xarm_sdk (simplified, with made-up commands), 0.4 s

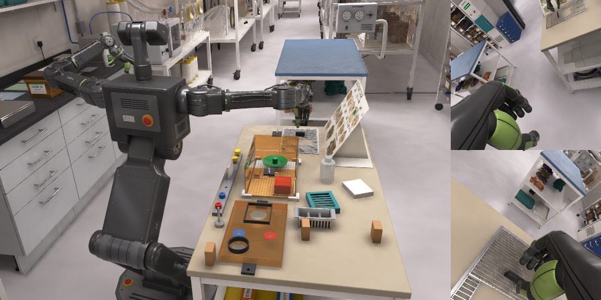R 563 -489 894, -1 1 -100, 98 18 -1, 21, tips 15 28 124, 21 65 125, 4 65 125, -13 66 122, -28 68 109. L 414 307 1113, 0 0 -100, -64 77 0, 31, tips 15 -24 125, 21 -70 126, 4 -70 125, -12 -70 122, -28 -73 109. Base. Camera -1280 -852 1665, 83 34 -44, 36 -93 -5
right.set_servo_cartesian([563.3, -488.6, 893.9, -179.6, -0.6, 100.5])
right.set_gripper_position(189)
right.move_thumb(15.1, 28.5, 123.9)
right.move_index(20.9, 64.8, 125.1)
right.move_middle(3.9, 64.8, 125.0)
right.move_ring(-12.6, 66.3, 122.0)
right.move_little(-27.7, 68.1, 109.5)
left.set_servo_cartesian([414.2, 306.7, 1112.8, 179.9, 0.1, -140.4])
left.set_gripper_position(273)
left.move_thumb(15.3, -24.0, 124.5)
left.move_index(21.4, -69.6, 125.7)
left.move_middle(3.6, -69.9, 125.1)
left.move_ring(-12.3, -70.2, 121.7)
left.move_little(-28.0, -72.7, 109.3)
base.move(0.0, 0.0, 0.0)

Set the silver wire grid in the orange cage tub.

right.set_servo_cartesian([566.3, -491.4, 881.5, -179.8, -0.1, 99.9])
right.set_gripper_position(198)
right.move_thumb(15.1, 27.9, 123.9)
right.move_index(20.9, 65.2, 125.1)
right.move_middle(3.9, 65.5, 125.0)
right.move_ring(-12.6, 66.2, 122.0)
right.move_little(-27.6, 68.0, 109.5)
left.set_servo_cartesian([413.6, 306.8, 1113.1, 179.9, 0.0, -140.4])
left.set_gripper_position(271)
left.move_index(21.3, -69.0, 125.8)
left.move_middle(3.6, -70.5, 125.2)
left.move_little(-28.0, -72.8, 109.3)
base.move(-0.1, 0.0, 0.0)
